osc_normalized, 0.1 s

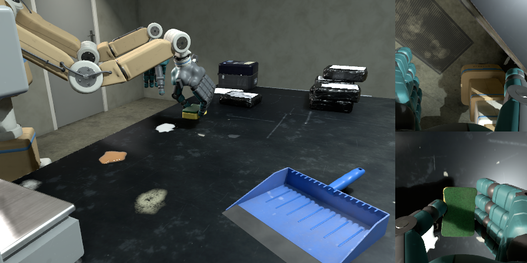R 726 -154 83, 31 21 -93, 74 -66 10, 51, tips 0 -40 181, 43 36 183, 14 36 183, -14 36 183, -43 36 183. L 653 243 81, 0 0 -100, 0 -100 0, 156, tips 0 97 180, 43 -93 183, 14 -93 183, -14 -93 183, -43 -93 183. Camera 372 -1268 406, 29 89 -35, 95 -31 -1

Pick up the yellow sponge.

[-0.122, -0.090, 0.000, 0.002, -0.005, 0.026, 0.39, 0.000, 0.000, 0.000, 0.000, 0.000, 0.000, 0.000, 0.000, 0.000, 0.000, 0.000, 0.000, 0.000, 0.000, 0.000, 0.000, 0.000, 0.000, 0.000, 0.000, 0.000, -1.00, 0.000, 0.000, 0.000, 0.000, 0.000, 0.000, 0.000, 0.000, 0.000, 0.000, 0.000, 0.000, 0.000, 0.000, 0.000]
